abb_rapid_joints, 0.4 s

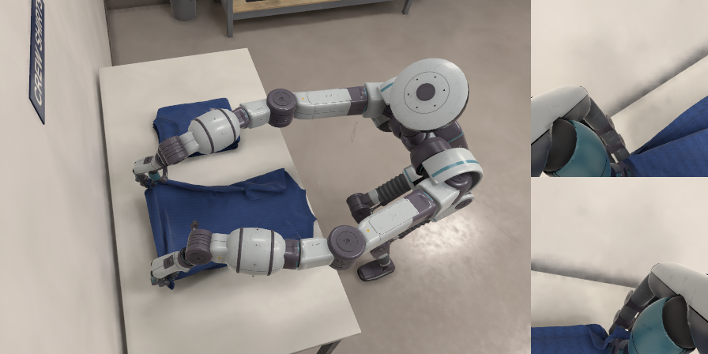R joints 128 10 -93 30 -116 68 -124, 1111 -191 93, -1 0 -100, 86 -51 -1, 0, tips 22 51 151, 30 71 154, 6 70 153. L joints 126 20 -86 39 75 -57 22, 1102 208 92, 0 -1 -100, -100 1 0, 0, tips 23 -50 152, 29 -70 154, 6 -71 154. Torso joints 291. Base. Camera 1028 815 1509, -21 -53 -82, -96 29 6
T_ROB_R: MoveAbsJ [127.6,10.4,-93.5,29.7,-115.9,67.7,-124.3], vmax, fine, tool0;
T_ROB_R: g_MoveTo 0.0;
T_ROB_R: Set_thumb [22.2,50.8,151.5];
T_ROB_R: Set_index [29.8,71.2,153.6];
T_ROB_R: Set_middle [5.9,70.0,153.5];
T_ROB_L: MoveAbsJ [125.5,20.2,-86.5,39.5,74.6,-57.2,22.2], vmax, fine, tool0;
T_ROB_L: g_MoveTo 0.0;
T_ROB_L: Set_thumb [22.6,-50.2,151.5];
T_ROB_L: Set_index [28.9,-70.1,154.1];
T_ROB_L: Set_middle [5.8,-71.2,153.8];
Set_torso [291.4];
Set_base [0.0,0.0,0.0];

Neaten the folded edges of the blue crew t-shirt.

T_ROB_R: MoveAbsJ [127.4,9.4,-93.2,26.9,-115.6,66.7,-126.1], vmax, fine, tool0;
T_ROB_R: g_MoveTo 0.3;
T_ROB_R: Set_thumb [22.7,56.9,149.4];
T_ROB_R: Set_index [29.5,66.6,152.5];
T_ROB_R: Set_middle [5.9,69.3,153.2];
T_ROB_L: MoveAbsJ [125.5,19.8,-86.4,38.6,74.3,-56.7,21.7], vmax, fine, tool0;
T_ROB_L: Set_thumb [23.7,-67.2,145.2];
T_ROB_L: Set_index [29.4,-57.3,148.7];
T_ROB_L: Set_middle [5.8,-64.6,150.8];
Set_base [-0.1,0.0,0.0];
